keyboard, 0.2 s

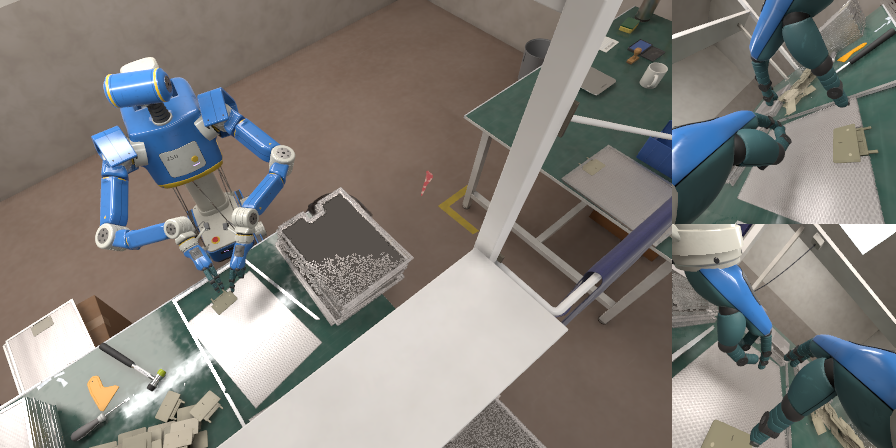R -529 1306 662, 24 91 -34, 51 -42 -75, 96, tips 15 -12 123, 21 106 124, 4 106 125. L -450 1349 689, -4 97 -26, 14 26 96, 0, tips 33 -78 95, 29 -110 122, 5 -40 63. Base. Camera 1470, -7 83 55, 100 8 0

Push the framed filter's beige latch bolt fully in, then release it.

R> d19 r28 w20 e4 L> d19 r29 w25 e3
